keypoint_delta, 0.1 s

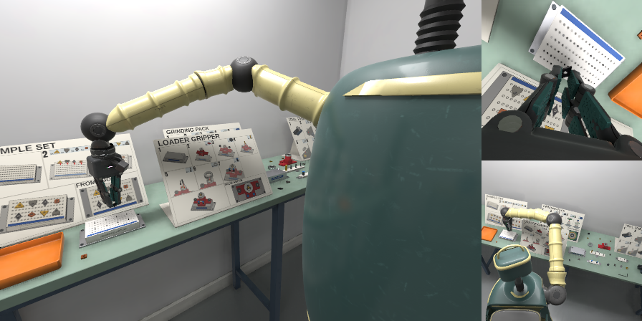R -424 304 633, -7 100 5, -62 0 -79, 12. Base. Camera 1276, -1 28 96, 100 2 0

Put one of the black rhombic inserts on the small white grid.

R498522502490501497502500499 B500500500
